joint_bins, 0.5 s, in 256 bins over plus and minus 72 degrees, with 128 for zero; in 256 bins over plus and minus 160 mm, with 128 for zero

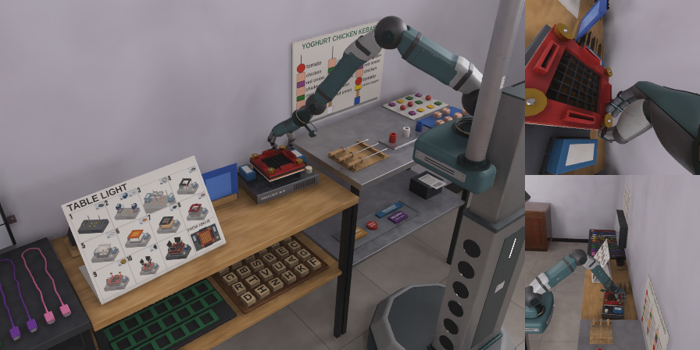R joints -32 53 93 -9 -28, 614 350 119, 28 -15 -95, 58 81 4, 31, tips 14 24 125, 23 69 125, 7 70 125. Torso joints 733. Base. Camera -705 1293 1033, 71 -46 -54, -56 -83 -3

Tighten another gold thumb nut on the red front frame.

128 128 128 128 127 48 129 134 128 129 123 128 127 124 128 128 128 128 128
